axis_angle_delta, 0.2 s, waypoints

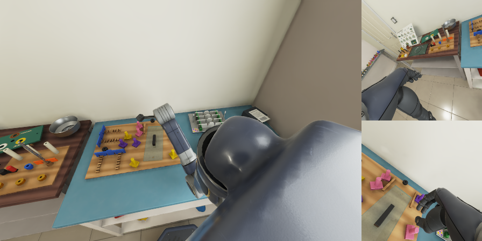R 467 -403 135, 5 -6 -100, 71 -70 8, 13, tips 15 33 124, 24 61 125, 6 61 125, -10 40 66, -21 39 60. L 354 395 343, 0 0 -100, -100 0 0, 96, tips 15 12 123, 21 -106 124, 4 -106 125, -13 -107 122, -28 -104 102. Base. Head -52 44. Camera 83 -64 663, 44 -57 -70, -79 -62 0

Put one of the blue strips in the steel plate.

right position: 2.9 4.4 0.1; rotation: 0.89 -0.40 0.22 2.2; thumb: 0.0 0.0 0.0; index: 0.0 -0.1 0.0; middle: 0.0 -0.1 0.0; ring: 0.0 0.0 0.0; little: 0.0 0.0 0.0
left rotation: 0.30 -0.95 0.00 0.1
base: 0.0 0.0 0.0
